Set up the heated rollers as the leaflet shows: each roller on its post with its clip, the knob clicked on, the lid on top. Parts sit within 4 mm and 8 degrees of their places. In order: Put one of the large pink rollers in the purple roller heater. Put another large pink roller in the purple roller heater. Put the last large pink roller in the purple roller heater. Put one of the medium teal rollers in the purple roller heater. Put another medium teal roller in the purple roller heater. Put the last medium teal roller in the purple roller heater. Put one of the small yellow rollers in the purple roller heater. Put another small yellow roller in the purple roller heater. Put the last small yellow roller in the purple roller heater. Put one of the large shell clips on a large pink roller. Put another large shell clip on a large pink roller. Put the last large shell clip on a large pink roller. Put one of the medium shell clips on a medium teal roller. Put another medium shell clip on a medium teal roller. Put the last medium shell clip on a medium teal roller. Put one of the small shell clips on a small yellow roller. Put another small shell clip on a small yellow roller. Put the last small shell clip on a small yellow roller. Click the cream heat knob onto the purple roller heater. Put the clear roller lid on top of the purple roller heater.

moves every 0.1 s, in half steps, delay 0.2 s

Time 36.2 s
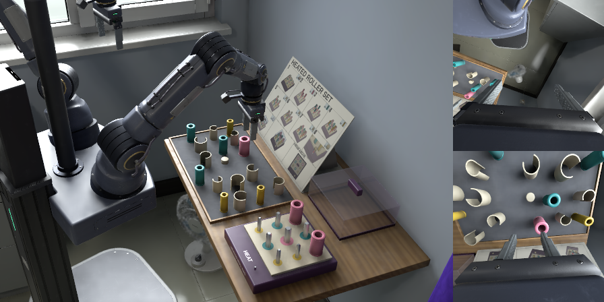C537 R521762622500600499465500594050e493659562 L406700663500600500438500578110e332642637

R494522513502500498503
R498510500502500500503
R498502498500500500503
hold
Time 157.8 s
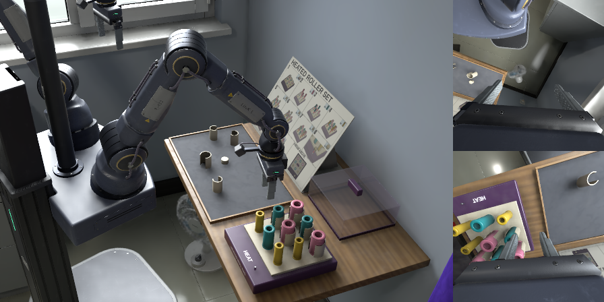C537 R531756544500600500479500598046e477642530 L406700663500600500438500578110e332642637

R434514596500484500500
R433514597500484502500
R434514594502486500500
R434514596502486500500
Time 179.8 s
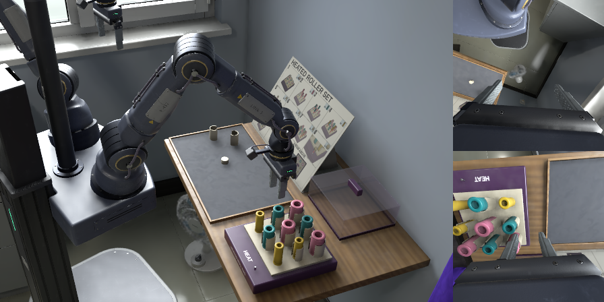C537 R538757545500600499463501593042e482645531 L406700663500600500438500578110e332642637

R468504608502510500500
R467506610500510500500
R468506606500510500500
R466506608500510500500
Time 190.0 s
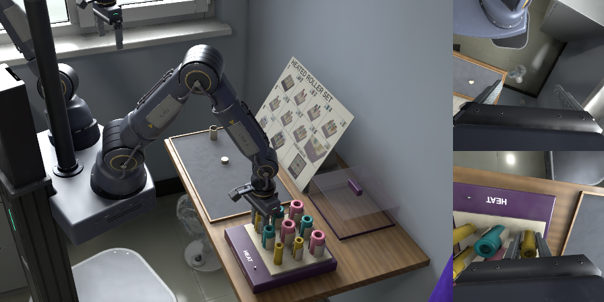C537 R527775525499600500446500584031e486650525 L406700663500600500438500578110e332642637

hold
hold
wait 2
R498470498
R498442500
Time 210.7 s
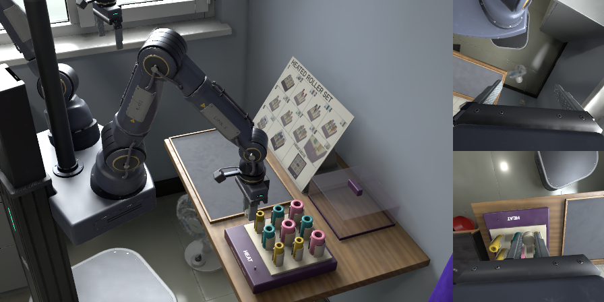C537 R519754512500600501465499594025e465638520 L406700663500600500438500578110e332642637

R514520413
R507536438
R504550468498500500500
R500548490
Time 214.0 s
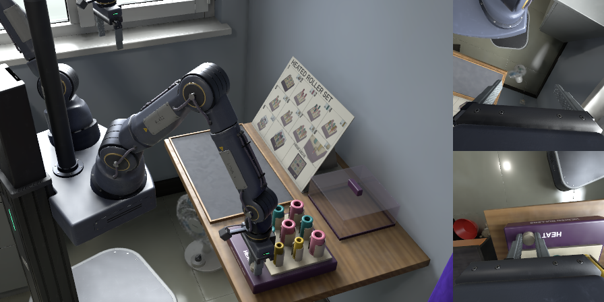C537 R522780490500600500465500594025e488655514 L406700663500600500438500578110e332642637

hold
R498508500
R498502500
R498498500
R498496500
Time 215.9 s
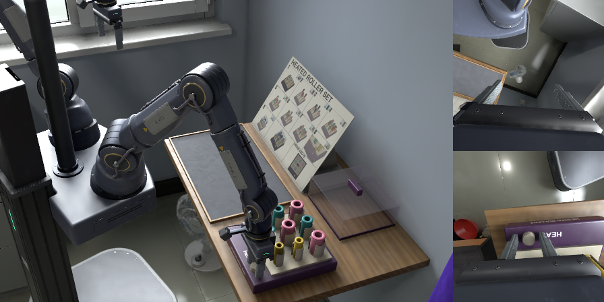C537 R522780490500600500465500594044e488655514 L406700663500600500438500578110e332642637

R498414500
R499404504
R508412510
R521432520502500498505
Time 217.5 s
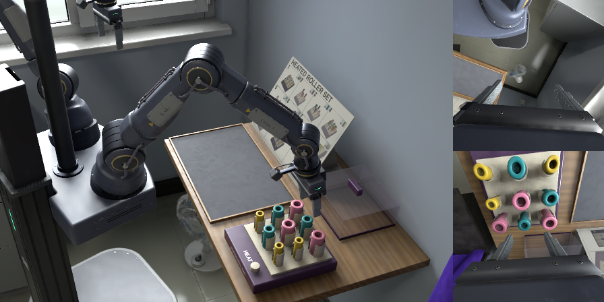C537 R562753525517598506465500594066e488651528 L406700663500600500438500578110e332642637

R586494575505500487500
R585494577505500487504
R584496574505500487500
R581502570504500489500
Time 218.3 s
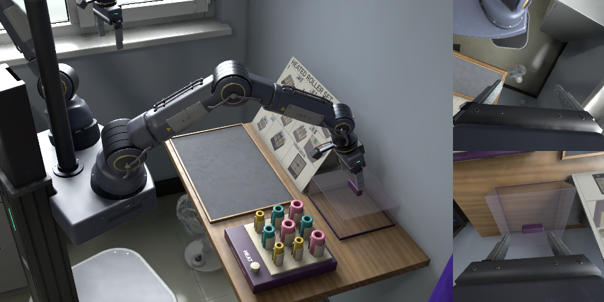C537 R597753556532594512466499594078e505670543 L406700663500600500438500578110e332642637

hold
R498502500
hold
hold
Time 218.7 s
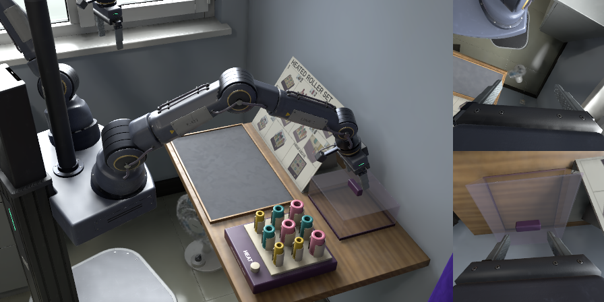C537 R601758559535593513466500594079e508674544 L406700663500600500438500578110e332642637

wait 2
R498514500
R498532502e508516512
R498542502
R498536502
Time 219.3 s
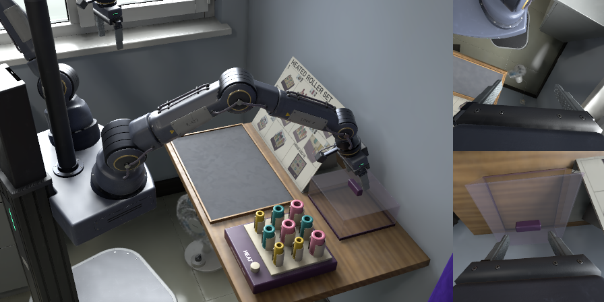C537 R601758559535593513466500594081e508675544 L406700663500600500438500578110e332642637

R498522498
R496512499500500500469
R498506500
hold
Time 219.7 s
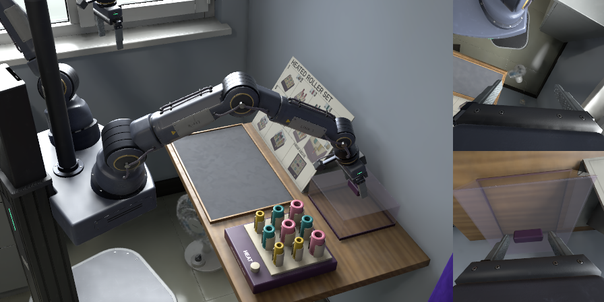C537 R601766559535593513466500594081e510678546 L406700663500600500438500578110e332642637

hold
hold
hold
hold
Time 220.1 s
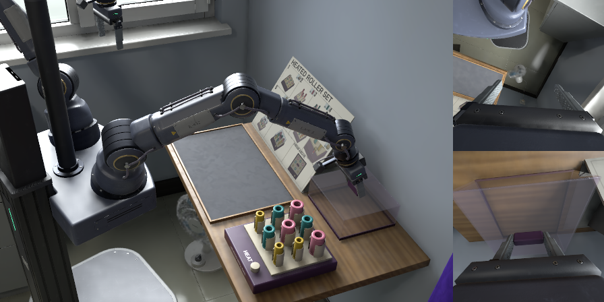C537 R601767559535593513466500594060e510679546 L406700663500600500438500578110e332642637

R498470500
R498440500
R498404500
R496388499
R496386499
R491404494
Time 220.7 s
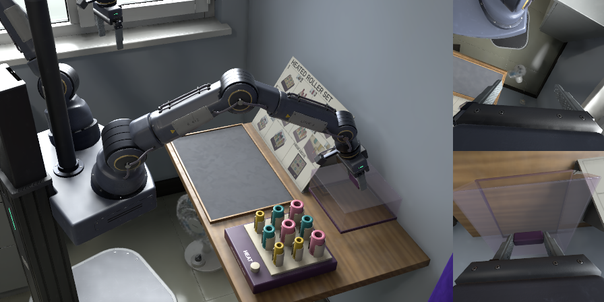C537 R601758559535593513466500594060e507674546 L406700663500600500438500578110e332642637

R471426478
R448444460
R427466442
R415478431
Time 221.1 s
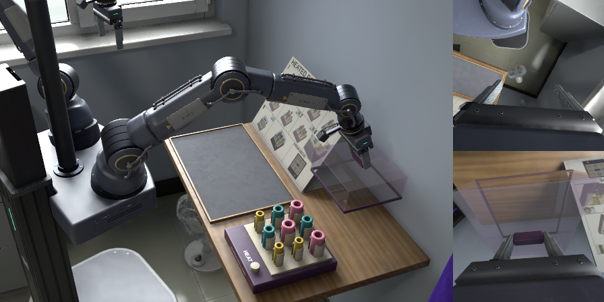C537 R599738557535593513466500594060e502665544 L406700663500600500438500578110e332642637

R408488426
R408490428
R406490428
R408490428
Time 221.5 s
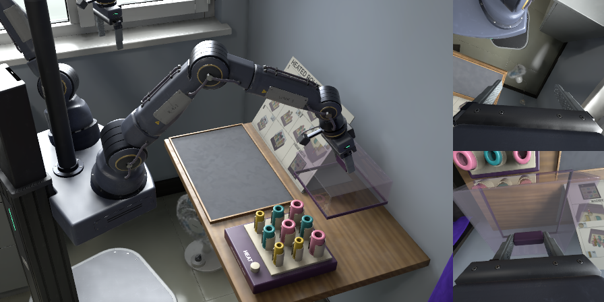C537 R583733544536592513466500594060e489651535 L406700663500600500438500578110e332642637

R410490428500498502500
R410490428
R411494431
R417500434
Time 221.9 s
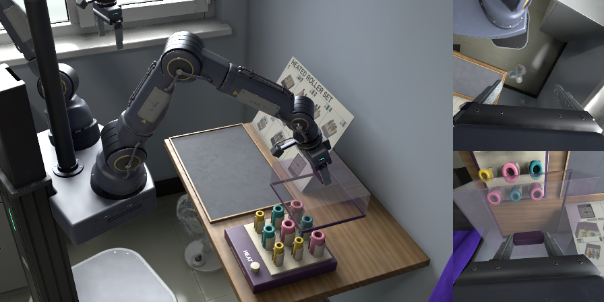C537 R564732530535593513465500594060e474641525 L406700663500600500438500578110e332642637

R436514450
R461532468
R484550489
R494562497
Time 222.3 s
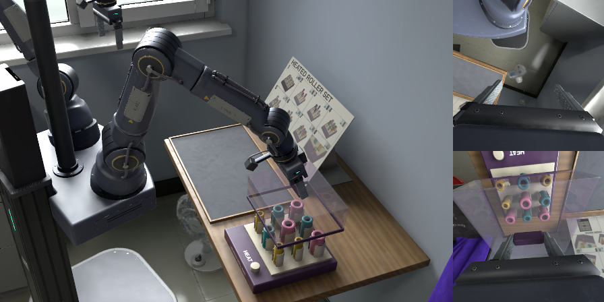C537 R548733517535593513465500594060e462637519 L406700663500600500438500578110e332642637

R498564500
R498560500
R498542500
R498520500
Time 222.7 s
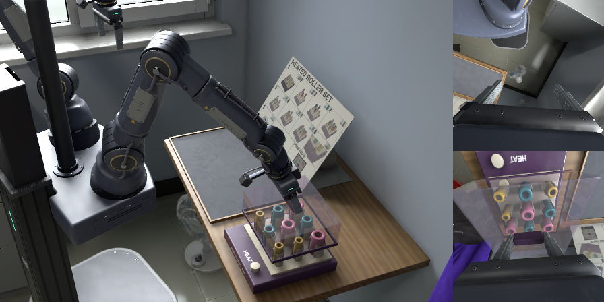C537 R547745515535593513465500594060e468639519 L406700663500600500438500578110e332642637

R496506499
R496500499
hold
hold
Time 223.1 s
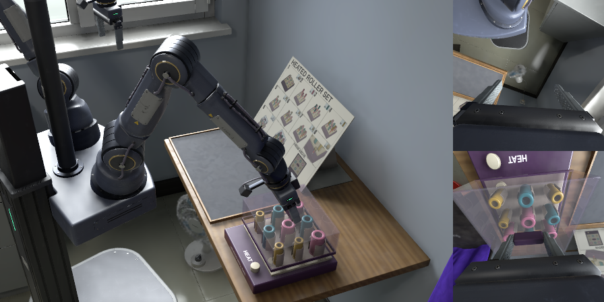C537 R547751515535593513465500594060e472642519 L406700663500600500438500578110e332642637

R498508500
R498518500
R498522502
R498518500
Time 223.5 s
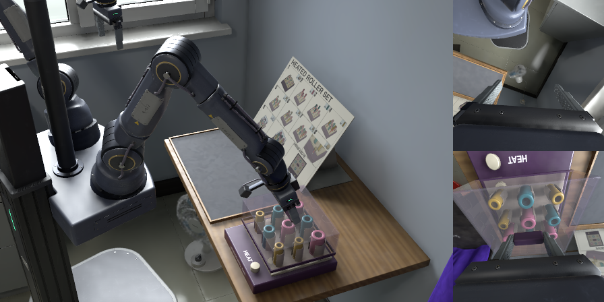C537 R546753515535593513465500594060e472642519 L406700663500600500438500578110e332642637

R496516499
R496512499
R498506500
hold
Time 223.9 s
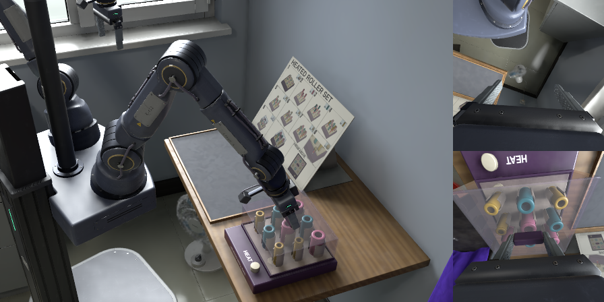C537 R546758515535593513465500594060e475644519 L406700663500600500438500578110e332642637

hold
R498504500500500500530
hold
hold
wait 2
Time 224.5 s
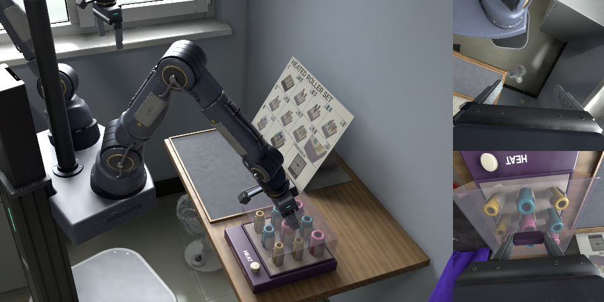C537 R546758515535593513465500594060e476644518 L406700663500600500438500578110e332642637

hold
R500496500
R500476500
R498450500
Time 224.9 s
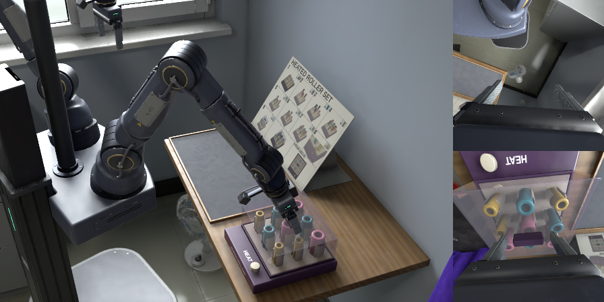C537 R546758515535593513465500594089e476644518 L406700663500600500438500578110e332642637

R494422499
R487408495500498500506
R466412488
R445424480500500500509
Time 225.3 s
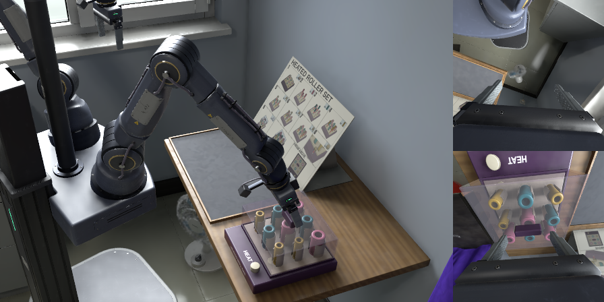C537 R546749515535593513465500594090e470641519 L406700663500600500438500578110e332642637

R439442477
R449458480
R466476488
R479486492
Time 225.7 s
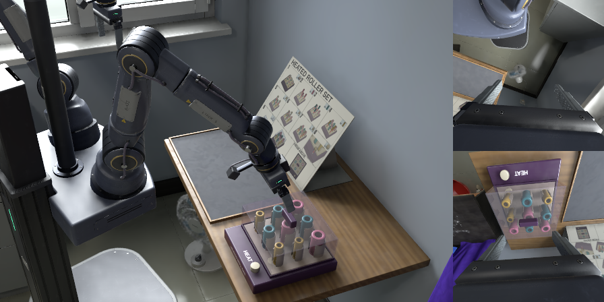C537 R537733512535593513465500594099e453635516 L406700663500600500438500578110e332642637

hold
R496498499
hold
hold
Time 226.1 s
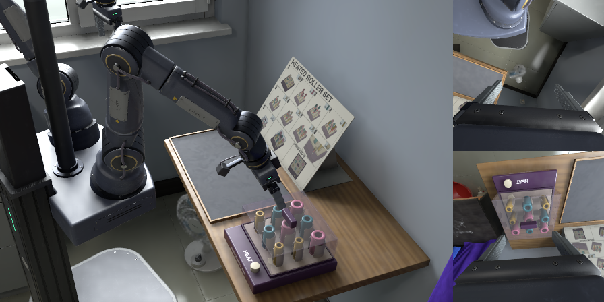C537 R532730510535593513465500594099e447634515 L406700663500600500438500578110e332642637

hold
hold
hold
hold
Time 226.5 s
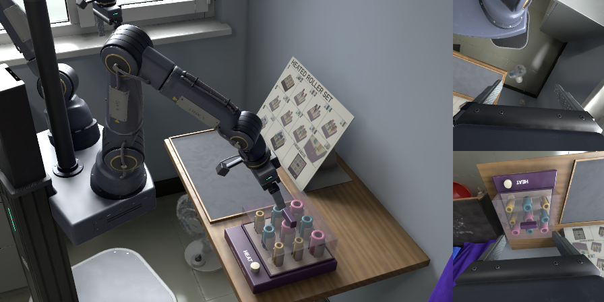C537 R532730510535593513465500594099e447634515 L406700663500600500438500578110e332642637

hold
hold
hold
hold
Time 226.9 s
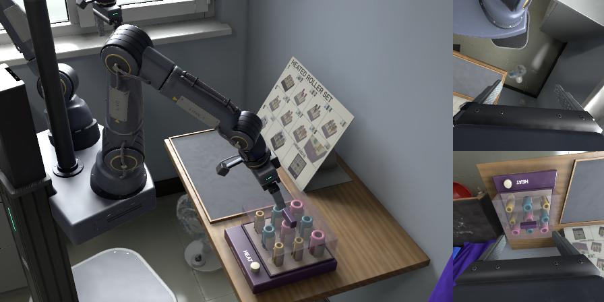C537 R532730510535593513465500594099e447634515 L406700663500600500438500578110e332642637

done
